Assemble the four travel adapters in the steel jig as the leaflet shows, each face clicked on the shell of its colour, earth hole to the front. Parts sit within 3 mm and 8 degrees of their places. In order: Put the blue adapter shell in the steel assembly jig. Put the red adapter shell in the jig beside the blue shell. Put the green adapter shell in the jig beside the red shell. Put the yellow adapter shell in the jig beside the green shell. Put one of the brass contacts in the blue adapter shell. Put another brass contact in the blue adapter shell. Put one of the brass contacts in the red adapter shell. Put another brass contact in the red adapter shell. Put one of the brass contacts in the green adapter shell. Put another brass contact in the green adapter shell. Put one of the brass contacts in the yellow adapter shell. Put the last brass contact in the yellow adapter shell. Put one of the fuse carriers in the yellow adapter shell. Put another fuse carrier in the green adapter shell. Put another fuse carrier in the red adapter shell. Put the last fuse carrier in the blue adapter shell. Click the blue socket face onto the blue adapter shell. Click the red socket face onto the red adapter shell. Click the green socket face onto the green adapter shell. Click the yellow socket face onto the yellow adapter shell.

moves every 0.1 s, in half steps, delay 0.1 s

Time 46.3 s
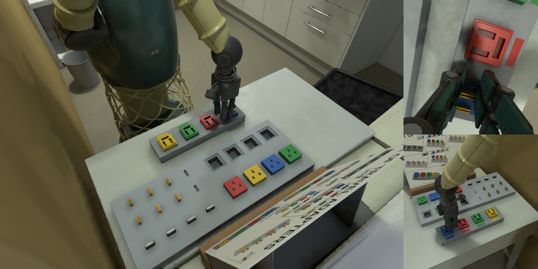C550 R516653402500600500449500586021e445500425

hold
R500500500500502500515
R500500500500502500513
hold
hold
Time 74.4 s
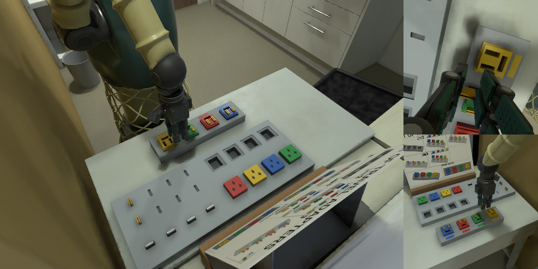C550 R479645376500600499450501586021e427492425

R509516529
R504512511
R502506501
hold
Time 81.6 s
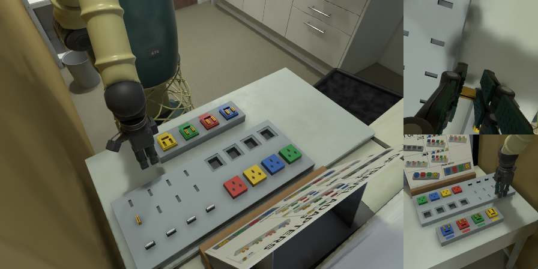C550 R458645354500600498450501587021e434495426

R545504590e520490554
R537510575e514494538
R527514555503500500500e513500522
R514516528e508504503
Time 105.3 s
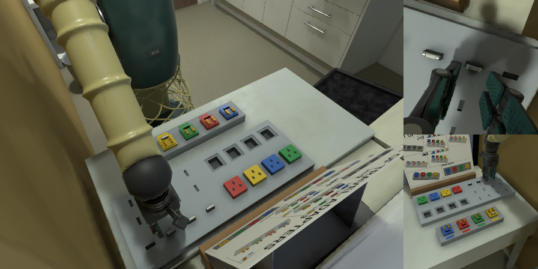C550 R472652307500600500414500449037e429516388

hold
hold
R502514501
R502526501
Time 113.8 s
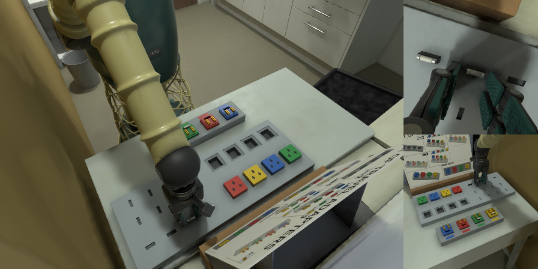C550 R485657315500600500414500449037e438518390

R502500501500500500463
R502498501
hold
hold
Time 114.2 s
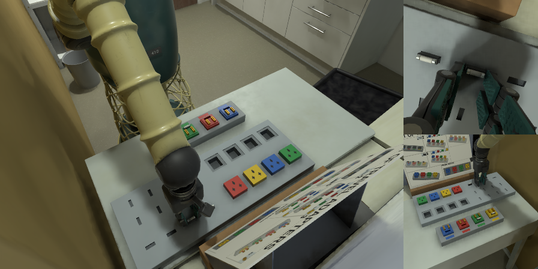C550 R485657315500600500414500449024e438518390

hold
hold
R500484500
R500468503
R503452520
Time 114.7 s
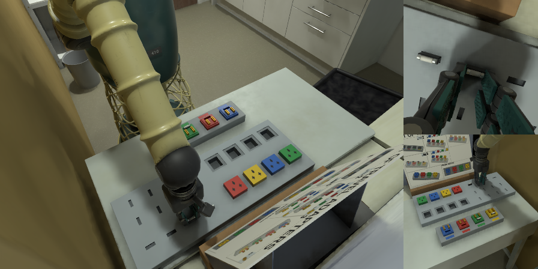C550 R486656315500600500414500449024e438518391

R505448541
R510458567
R513474590
R515488601
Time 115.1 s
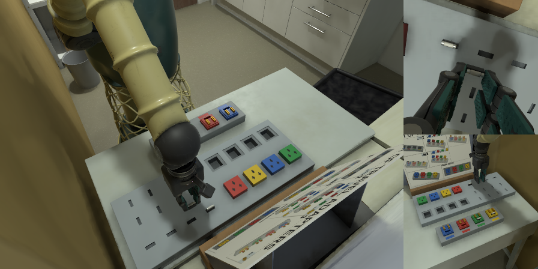C550 R487646323500600500414500449024e436510399

R514496602
R514500602
R514500602
R516500603
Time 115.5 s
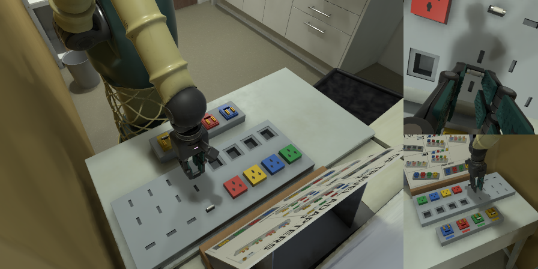C550 R490644345500600500414500449024e438502414

R516500603
R515498601
R515498601e515480571
R514500602502500501500e512482568
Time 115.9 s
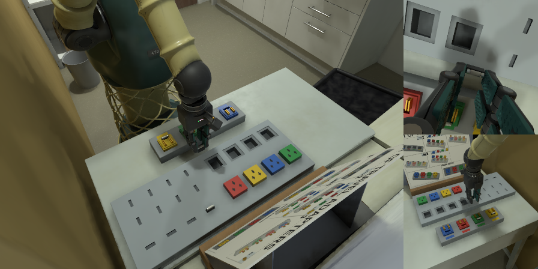C550 R494644367500600500414500449024e441497428

R516500603e492482544
R515502601e478482523
R514504595e478486516
R514510582e484492505
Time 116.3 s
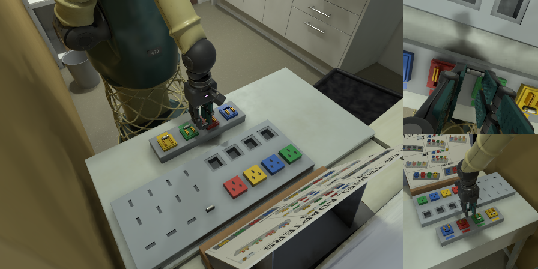C550 R497645390499600500414499449024e441493440

R510514564e494498498
R505518534e503502492
R502520511e510506490
R502514501e507506490
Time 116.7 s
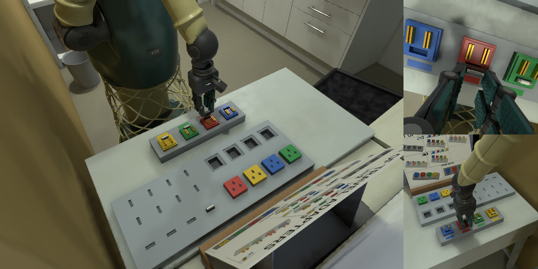C550 R499648403500600500414500449024e440492441

Re502502497
hold
hold
hold
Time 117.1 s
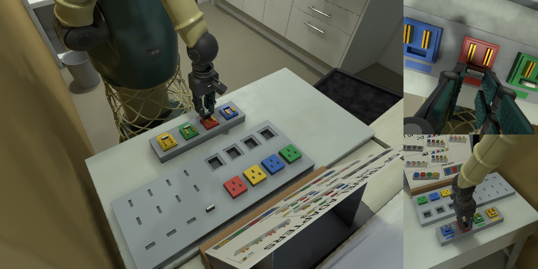C550 R499649404500600500414500449024e441493440

R500502500
R500504500
R502508501
R502510501
R500510500
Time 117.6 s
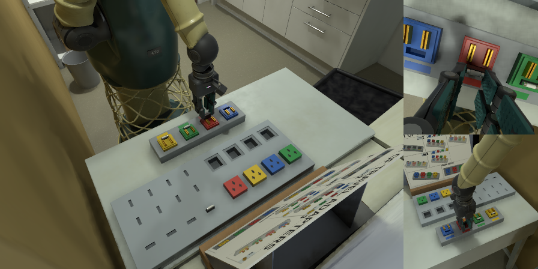C550 R499650404500600500414500449024e442494440

R500512500
R500514500
hold
hold
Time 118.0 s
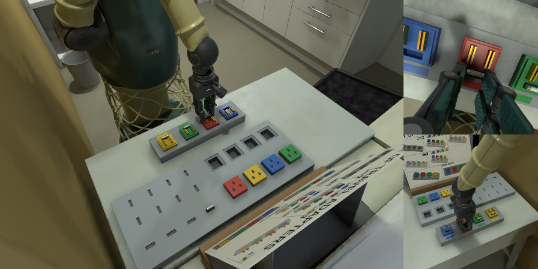C550 R499653404500600501414500449024e443495439

hold
hold
R500500500498500499514
R500500500498500499513
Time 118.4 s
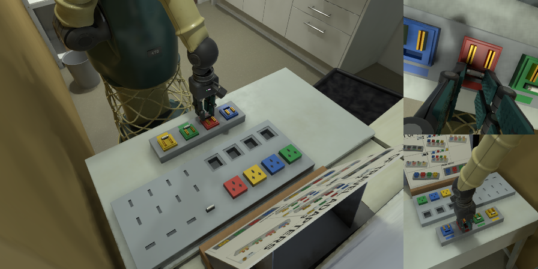C550 R499653404500600500414500449024e443495439

hold
hold
hold
hold
R499484502
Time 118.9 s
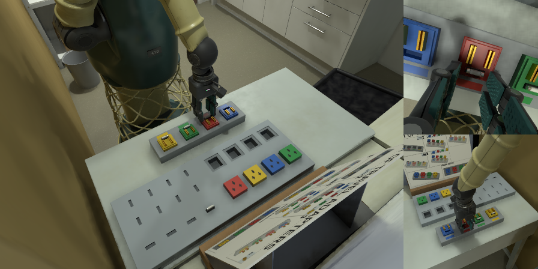C550 R499653404500600500414500449037e444495439

R501470496
R501472468
R499486437
R501496411502500501500
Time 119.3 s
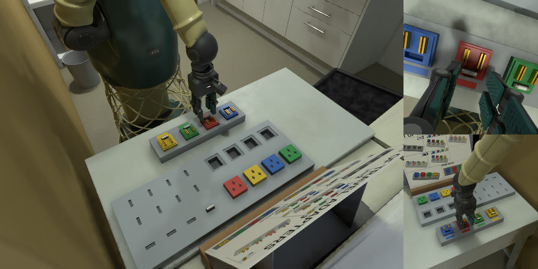C550 R499648399501600500414500449037e440493439

R499498400
R499498397
R500500396
R501500394
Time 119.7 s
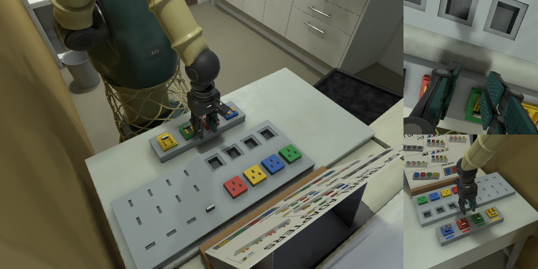C550 R499647377500600501414500449037e439497426

R502500397
R500500398
R500500396e491530438
R500500396
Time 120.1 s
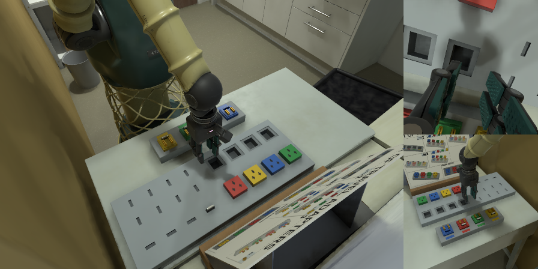C550 R499648355500600501414500449037e438502412

R500502396
R500504398
R501508404
R501516424
